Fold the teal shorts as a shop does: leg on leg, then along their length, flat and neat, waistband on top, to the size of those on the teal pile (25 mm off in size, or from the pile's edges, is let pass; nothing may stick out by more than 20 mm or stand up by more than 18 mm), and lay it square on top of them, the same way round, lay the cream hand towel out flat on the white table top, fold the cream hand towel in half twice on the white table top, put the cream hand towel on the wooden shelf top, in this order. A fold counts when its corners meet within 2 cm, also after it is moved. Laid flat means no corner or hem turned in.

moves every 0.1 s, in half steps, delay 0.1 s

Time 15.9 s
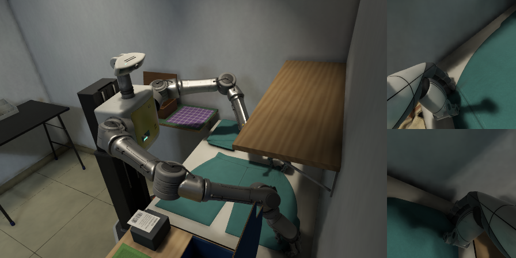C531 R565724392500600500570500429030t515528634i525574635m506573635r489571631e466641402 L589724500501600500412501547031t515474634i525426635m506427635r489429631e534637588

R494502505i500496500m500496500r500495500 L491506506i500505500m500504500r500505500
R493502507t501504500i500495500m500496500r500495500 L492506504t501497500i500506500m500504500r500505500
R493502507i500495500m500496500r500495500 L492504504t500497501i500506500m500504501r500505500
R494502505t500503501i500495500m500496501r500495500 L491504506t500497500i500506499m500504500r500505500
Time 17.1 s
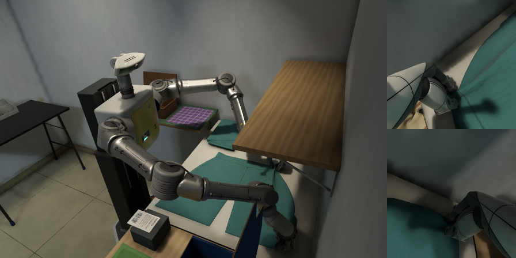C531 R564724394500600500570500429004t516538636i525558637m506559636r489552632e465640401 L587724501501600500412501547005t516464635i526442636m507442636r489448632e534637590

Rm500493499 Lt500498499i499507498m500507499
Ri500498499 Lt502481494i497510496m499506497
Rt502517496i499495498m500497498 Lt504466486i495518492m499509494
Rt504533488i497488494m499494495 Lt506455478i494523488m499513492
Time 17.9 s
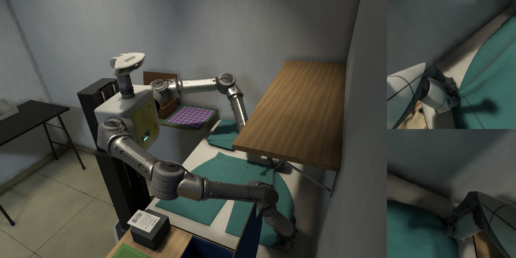C531 R564723394500600500570500429000t517539635i526552635m507556635r489551632e465640401 L586724501501600500412501547001t516462635i525445636m510444636r489448632e534637590

R494466501494500495500t506544477i492477488m499488494 L496488502498500496500t506457478
R492454504493500493500t506544477 L495482504496500495500t506457478
R490446507491500491500t506543477 L495478504496500492500t506457478m496515492e502498511
R485442507491500491500t506543477m498488494 L494476505494500491500t506457478e499498514
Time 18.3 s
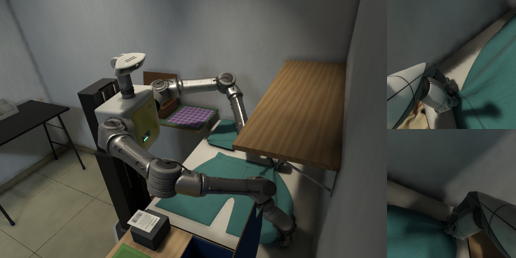C531 R563716394505600495570493429000t517541635i526553635m508555635r489551632e463635399 L586721501504600498412505547001t516462635i525445636m510443636r489448632e534637592

R487442508491498491500t506543477e487460493 L494476505494500491500t506457478e497498515
R484444508490498493500t506543477 L494478505494500491500t506457478
R480446510490498493500t506543477 L492478504496500492500t506457478
R478448514491496491500t506543477 L489478505496500492500t506457478
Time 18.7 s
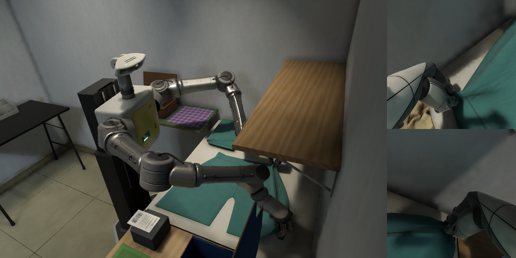C531 R560704396512599488570484430000t517541635i526553635m507555635r489551632e459626396 L585717502511599494412513547001t517461635i525445636m508443637r489448632e533636596

R476446512491496491500t506543477 L491476506494500491500t506457478
R475448514491496491500t506543477 L490478507494500491500t506457478
R474450516491496491500t506543477 L488478506496500492500t506457478
R468454517491496491500t506543477 L490480507496500492500t506457478
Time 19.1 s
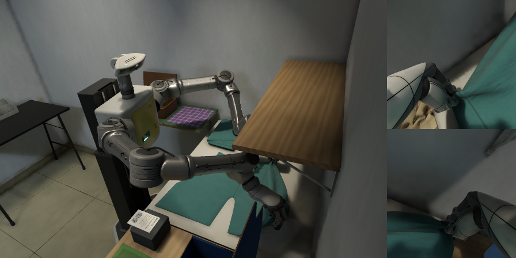C531 R556694398519597483570474434000t517541635i526553635m507555635r489551632e453619393 L584712502517598490413520546001t517461635i525445636m508443637r489448632e532636600

R468454517491496491500t506543477 L488480506496500492500t506457478
R467456518490496493500t506543477 L487480508496500492500t506457478
R464456519492496494500t506543477 L487480508496500492500t506457478
R462458519493494493500t506543477 L487482508494500491500t506457478
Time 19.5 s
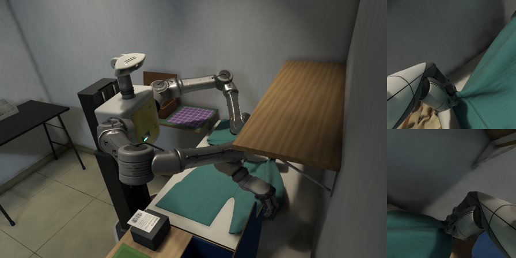C531 R550684402526594477571466438000t517541635i526553635m507555635r489551632e447613391 L582708504523596488415526545001t517461635i525445636m508443637r489448632e531637604

R460460521495494494500t506543477 L484482508496500492500t506457478
R460462521496494495500t506543477 L484482508496500492500t506457478
R459466522497494498500t506543477 L484482508496500492500t506457478e497498510
R456466523497494498500t506543477 L483484510496500492500t506457478
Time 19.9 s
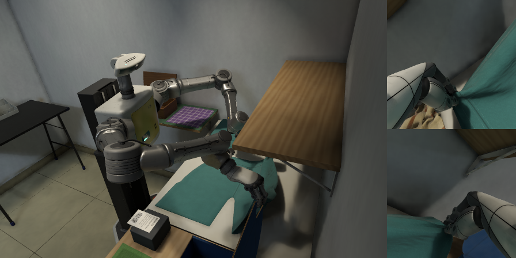C531 R541676406531592475571460442000t517541635i526553635m507554635r489551632e439608388 L579704505529594484417533544001t517461635i525445636m508443637r489448632e530638608

R456468523497494498500t506543477 L483484510496500492500t506457478
R455470524497494498500t506543477 L485484511497500493500t506457478
R455472524498494496500t506543477 L485484511498500496500t506457478
R455476522500494497500t506543477 L483486510498500496500t506457477i493525487m497516491
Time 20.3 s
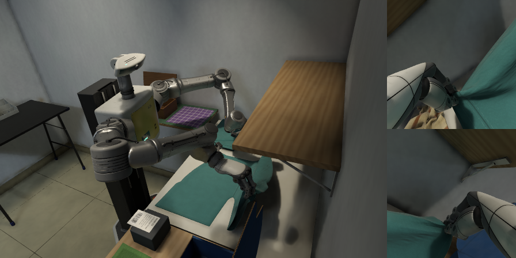C531 R532669411535590474573457447000t517541635i526553635m507554635r489551632e432605386 L576701507534592482419539543001t517461635i525445636m508443637r489448632e529637611

R459482520498494499500t506543477 L484488508t506457477
R467486518498494499500t506543477 L488490506t506457478
R476488512498496499500t506543477 L491492506t506457478
R484492508t506543477e494492501 Lt506457478
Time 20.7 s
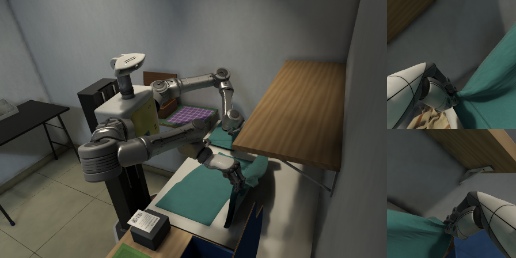C531 R525666415537589475574455450000t517541635i526553635m507554635r489551632e426603385 L573698508535592481419540543001t517461635i526445636m510443637r489448632e528637614

Rt506543477e500492503 Lt506457478
Rt506543477 L499498502t506457478
Rt506543477 Lt506457478
Rt506543477 Lt506457478
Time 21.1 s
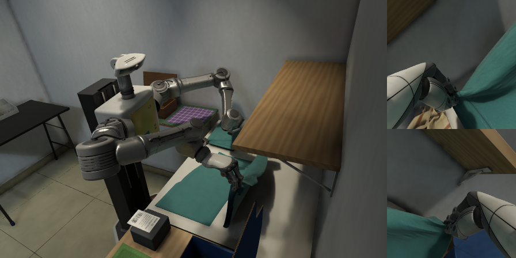C531 R524666415537589475575455451000t517541635i526553635m507554635r489551632e424602385 L573698508535592481419540543001t517461635i526445636m510442637r489448632e528637614

Rt506543477 Lt506457478
Rt506543477 Lt506457478
Rt506543477 Lt506457478
Rt506543477 Lt506457478
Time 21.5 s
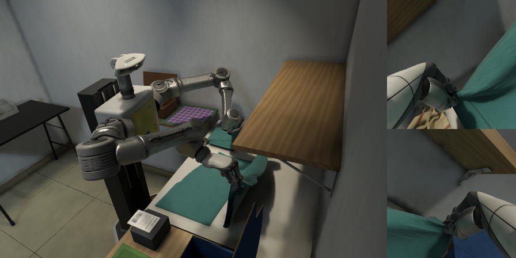C531 R524666415537589475575455451000t517541635i526553635m507554635r489551632e424602385 L573698508535592481419540543001t517461635i526445636m510442637r489448632e528637614

Rt506543477 Lt506457478
Rt506543477 Lt506457478
Rt506543477 Lt506457478
Rt506543477 Lt506457478
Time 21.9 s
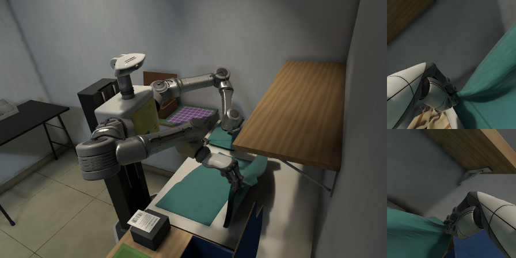C531 R524666415537589475575455451000t517541635i526553635m507554635r489551632e424602385 L573698508535592481419540543001t517461635i526445636m510442637r489448632e528637614

Rt506543477 Lt506457478
Rt506543477 Lt506457478
Rt506543477 Lt506457478 B493501500
Rt506543477 Lt506457478 B480503500
Rt506543477 Lt506457478 B464505500
Rt506543477 Lt506457478 B452507500
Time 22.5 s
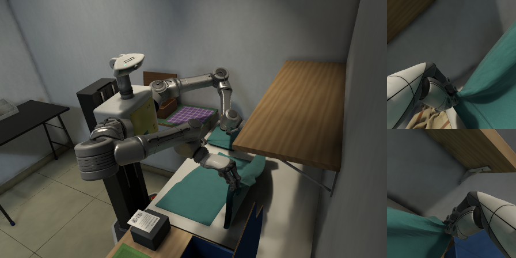C531 R520667417537590475575456451000t517541635i526553635m507554635r489551632e421601387 L569699510535592482419539543001t517461635i526445636m510442637r489448632e525637616

Rt506543477 L491492506t506457478 B445508500
Rt506543477 L498498503498500499500t506457478 B444508500
Rt506543477 Lt506457478 B448507500
Rt506543477 Lt506457478 B456506500
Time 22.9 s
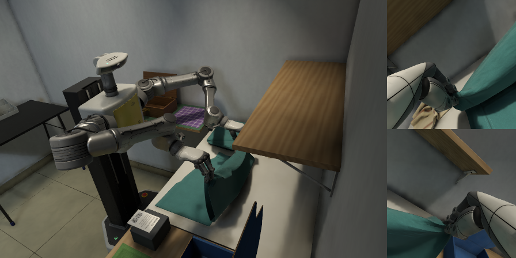C531 R497665429538589475574455451000t517541635i526553635m507554635r489551632e401601397 L547698522536591481419541543001t517461635i526445636m510442637r489448632e505637626

Rt506543477 Lt506457478 B468505500
Rt506543477 Lt506457478 B482503500
Rt506543477 Lt506457478
Rt506543477 Lt506457478
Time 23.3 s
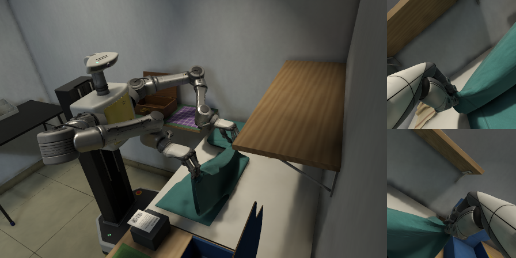C531 R487665434538589475574455451000t517541635i526553635m507554635r489551632e389602404 L536698527536591481419541543001t517461635i526445636m510442637r489448632e492637633

Rt506543477 Lt506457478
Rt506543477 Lt506457478
Rt506543477 Lt506457478
Rt506543477 Lt506457478
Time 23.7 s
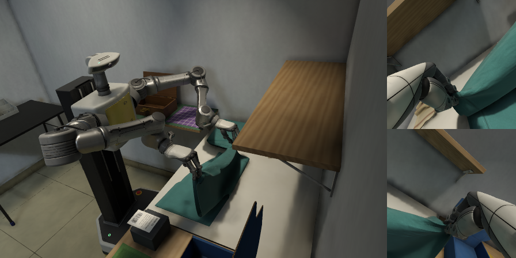C531 R488666434537589475575455451000t517541635i526553635m507554635r489551632e389602404 L537698527536592481419540543001t517461635i526445636m510442637r489448632e492637633

Rt506543477 Lt506457478
Rt506543477 L500500500t506457478
Rt506543477 Lt506457478
Rt506543477 Lt506457478
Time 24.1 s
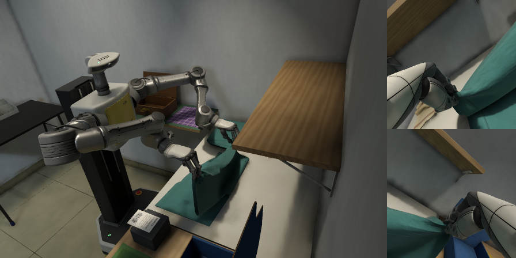C531 R488666434537589475575455451000t517541635i526553635m507554635r489551632e389602404 L537698527535592481419540543001t517461635i526445636m510442637r489448632e492637633

Rt506543477 Lt506457478
Rt506543477 Lt506457478
Rt506543477 Lt506457478
Rt506543477 Lt506457478
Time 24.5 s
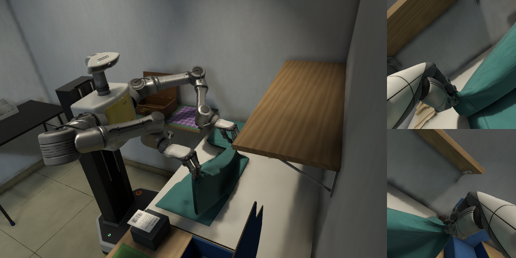C531 R488666434537589475575455451000t517541635i526553635m507554635r489551632e389602404 L537698527536591481419540543001t517461635i526445636m510442637r489448632e492637633

Rt506543477 Lt506457478
Rt506543477 Lt506457478
Rt506543477 Lt506457478
Rt506543477 Lt506457478
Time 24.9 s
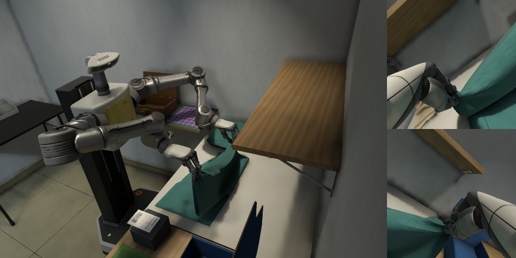C531 R488666434537589475575455451000t517541635i526553635m507554635r489551632e389602404 L537698527536591481419540543001t517461635i526445636m510442637r489448632e492637633

Rt506543477 Lt506457478
Rt506543477 Lt506457478
Rt506543477 Lt506457478
Rt506543477 Lt506457478
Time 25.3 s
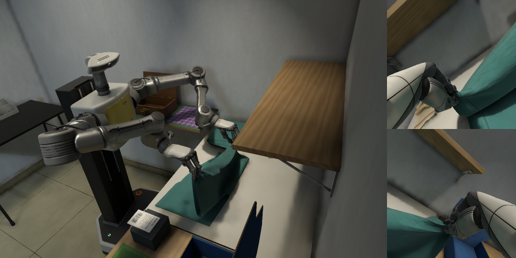C531 R488666434537589475575455451000t517541635i526553635m507554635r489551632e389602404 L537698527536591481419540543001t517461635i526445636m510442637r489448632e492637633

Rt506543477 Lt506457478
Rt506543477 Lt506457478
Rt506543477 Lt506457478
Rt506543477 Lt506457478
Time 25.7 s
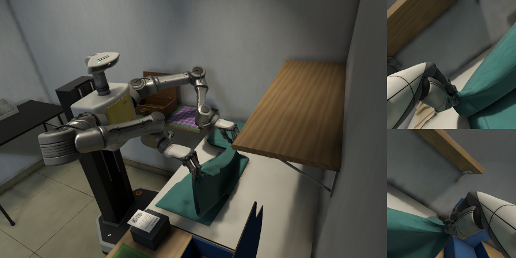C531 R488666434537589475575455451000t517541635i526553635m507554635r489551632e389602404 L537698527536591481419540543001t517461635i526445636m510442637r489448632e492637633

R500498503t506543477 L500498503t506457478
R506498505t506543477 L503498507t506457478 B498500498
R516498509500498500500t506543477 L508498513500498500500t506457478 B496500495
R524496515500496500500t506543477 L515498521500496500500t506457478 B493499491
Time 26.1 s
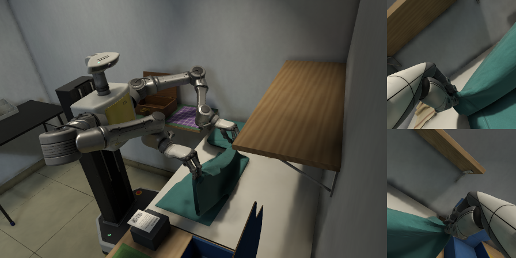C531 R488666434537589475574455450000t517541635i526553635m507554635r489551632e389602404 L537698527535592481419540543001t517461635i526445636m510442637r489448632e492637633

R533496519500494500500t506543477 L520496527500494500500t506457478 B491499488
R542498520500494500500t506543477 L524496532500494500500t506457478 B489499486
R548498525500492500500t506543477 L528498537500494500500t506457478 B487499484
R556498528498492499500t506543477 L532500541501492498500t506457478e494496518 B486499482
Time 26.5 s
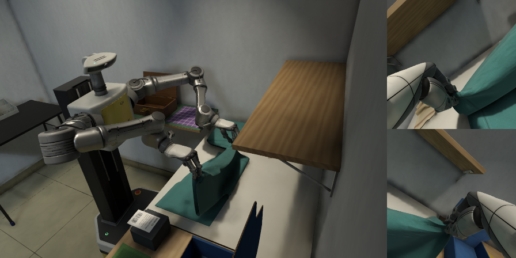C531 R488666434537590475575456451000t517541635i526553635m507554635r489551632e387602406 L537698527535592481419540543001t517461635i526445636m510442637r489448632e490637633

R558496529500492497500t506543477 L533498543500492497500t506457478e492496519 B485499480
R558498529501492498500t506543477e554506521 L534498542500492500500t506457478e493494520 B485499480
R558498529501492498500t506543477 L533498543500492500500t506457478e492498521 B485499480
R556494528501492498500t506543477 L531494539500492500500t506457478e493496520 B486499481
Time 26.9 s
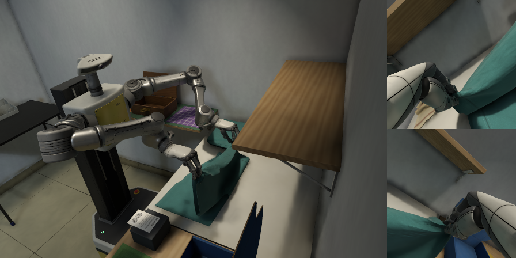C531 R488666434537590475575455451000t517541635i526553635m507554635r489551632e383603410 L537698527535592481419540542001t517461635i526445636m510442637r489448632e486636633

R551498525500492500500t506543477 L528500537500492500500t506457478e494500518 B487499483
R545496520498494499500t506543477 L525498530t506457478e495500514 B488499485
R537496517498494499500t506543477 L521498525501496498500t506457478e497496510 B490500488
R527498514t506543477 L515498521500496500500t506457478 B493500491
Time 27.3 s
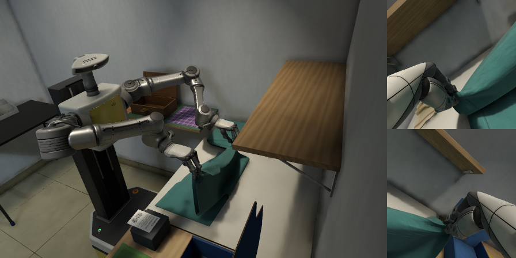C531 R488666434537590475575455451000t517541635i526553635m507554635r489551632e380604414 L537698527535592481419540543001t517461635i526445636m510442637r489448632e483635632

R516498509501498498500t506543477 L508498513t506457478 B496500494
R506500505t506543477 L504500505500498500500t506457478
Rt506543477 Lt506457478
Rt506543477 Lt506457478
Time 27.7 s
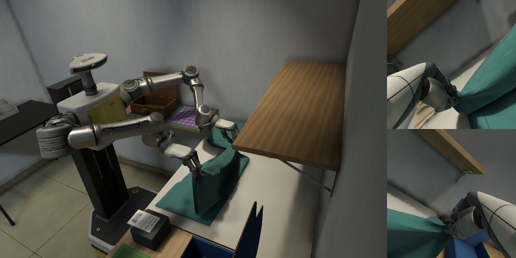C531 R488666435537589475574455450000t517541635i526553635m507554635r489551632e379604416 L537698528535592481419540542001t517461635i526445636m510442637r489448632e483634632

Rt506543477 Lt506457478
R496496499t506543477 Lt506457478
Rt506543477 Lt506457478
Rt506543477 Lt506457478
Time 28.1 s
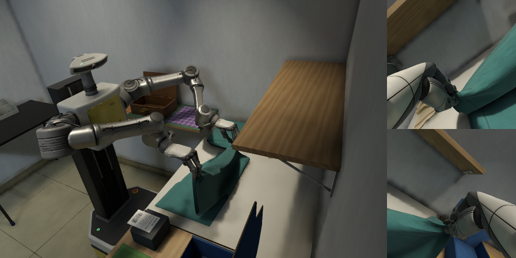C531 R488666435537589475574455450000t517541635i526553635m507554635r489551632e379604416 L537698528535592481419540542001t517461635i526445636m510442637r489448632e483634632

Rt506543477 Lt506457478
Rt506543477 Lt506457478
Rt506543477 Lt506457478
Rt506543477 Lt506457478
R490500503500498500500t506543477 L494498501t506457478
R483504507500494500500t506543477 L492498504500500497500t506457478
R472510512500490500500t506543477 L488498506498500496500t506457478
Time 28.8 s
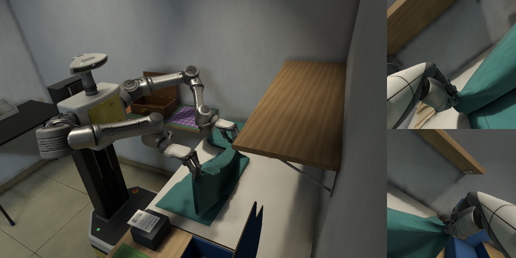C531 R487666435538589476575455451000t517541635i526553635m507554635r489551632e378604416 L537698528536592481419540542001t517461635i526445636m510442637r489448632e483634632

R464514516500486500500t506543477 L483500507497500493500t506457478
R457518518500482500500t506543477 L481504509497500493500t506457478
R453522521500482500500t506543477 L480504510496500492500t506457478
R453526521500482500500t506543477 L480506510496500492500t506457478
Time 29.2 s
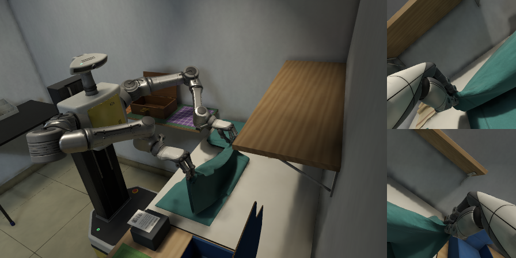C531 R480670439540589480580455460000t517541635i526553635m507554635r489551632e372605413 L534699529540589479421545541001t517461635i526445636m510442637r489448632e482636634

R456528520500484500500t506543477 L480506510497500493500t506457478
R457530518500486500500t506543477 L480508510497502493500t506457478
R459530520500488500500t506543477 L480506510496502495500t506457478
R460534521500490500500t506543477 L480510510496500495500t506457478
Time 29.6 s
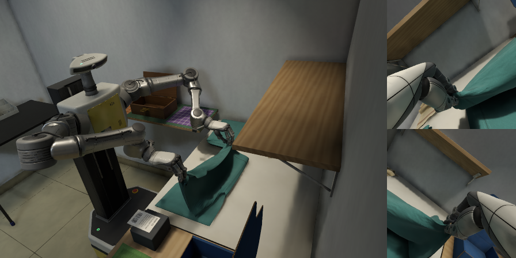C531 R471676443542589484584455469000t517541635i526553635m507554635r489551632e365608409 L530701531544587477424550541001t517461635i526445636m510442637r489448632e481640637

R462536519500490500500t506543477 L481510509496500495500t506457478
R463540518500492500500t506543477 L481514509498500496500t506457478e499510502
R464542516500492500500t506543477 L483512507498500496500t506457478
R467544515500492500500t506543477e495524494 L483514507498500496500t506457478
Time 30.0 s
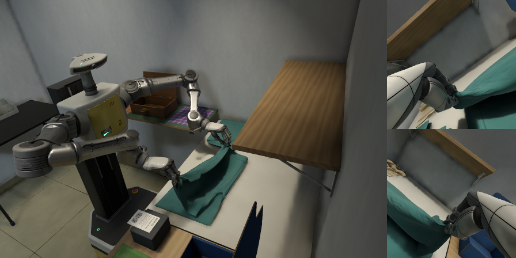C531 R463685447544589487585454475000t517541635i526553635m507554635r489551632e361613406 L526703533547585475425553540001t517461635i526445636m510442637r489448632e480643639

R469546515500494500500t506543477e497526493 L484516508496500495500t506457477
R471546516502494501500t506543477e497530493 L486518509497500493500t506457477
R472546515502492501500t506543477e494540491 L487518508497500493500t506457477
R475548514500492500500t506543477e474584481 L485520507498500496500t506457477
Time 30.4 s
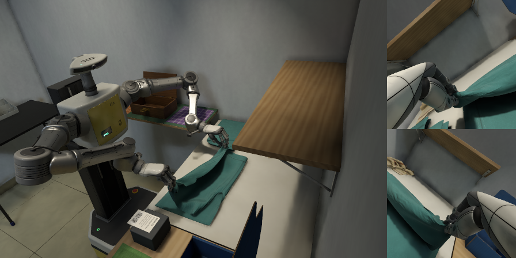C531 R457695451544589490587455479000t517541635i526553635m507554635r489551632e360618405 L524707535550582473427557538001t517460635i526445636m510442637r489448632e479647640

R477550511500492500500t506543477e449634475 L486520505496500495500t506457477
R477552508500492500500t506543477e434652485 L489522505497500493500t506457477
R479550505501494498500t506543477e432650498 L491522506497500493500t506457477
R484546506501494498500t506543477e440632508 L491522506496500495500t506457477
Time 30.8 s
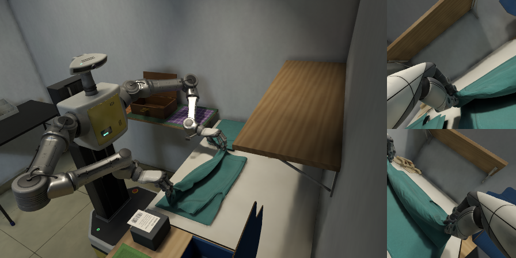C531 R453706453544590492588456484000t517541635i526553635m507554635r489551632e351642401 L521712536554579472430561537001t517460635i526445636m510442637r489448632e478651640

R486542505500494497500t506543477e448608514 L492520504496500495500t506457477
R490534503t506543477e462582515 L493516503498500496500t506457477m495517491
R493524503501498498500t506543477e475556514 L496510502498500496500t506457477
R496512502500498500500t506543477e487530508 L498506503t506457477
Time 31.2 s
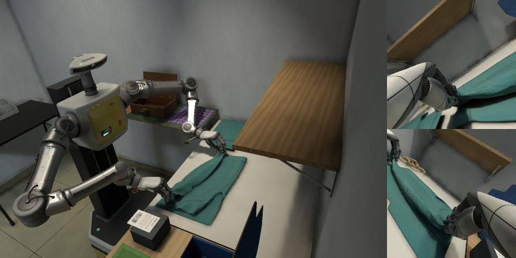C531 R450714454545589493588455487000t517541635i526553635m507554635r489551632e340665403 L520716536556577470432564536001t517460635i526445636m510442637r489448632e478655640

Rt506543477 Lt506457477
Rt506543477 Lt506457478
Rt506543477 Lt506457478
Rt506543477 Lt506457477
Rt506543477 Lt506457478
